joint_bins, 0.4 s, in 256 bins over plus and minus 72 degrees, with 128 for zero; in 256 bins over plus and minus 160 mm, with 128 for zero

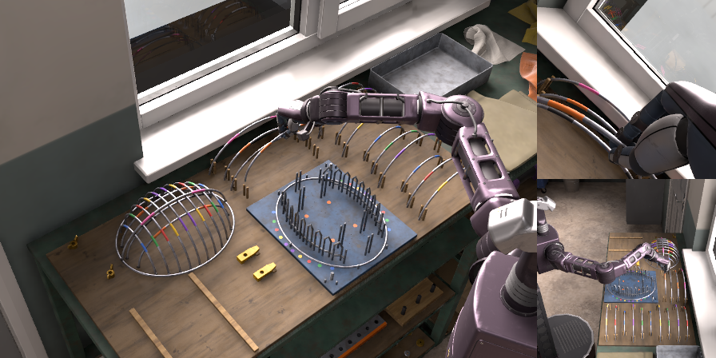R joints 108 64 -106 87 59 -59 56, 599 -406 163, 17 -8 -98, 90 -40 19, 0, tips 13 33 105, 18 42 105, 4 41 104, -10 39 102, -24 40 92. Torso joints 614. Base. Camera 237 727 1269, 23 -65 -73, -93 -36 3

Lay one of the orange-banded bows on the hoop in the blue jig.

136 135 137 133 150 126 93 2 128 128 128 128 128 128 128 128 128 128 128 128 128 128 128 128 128 128 128
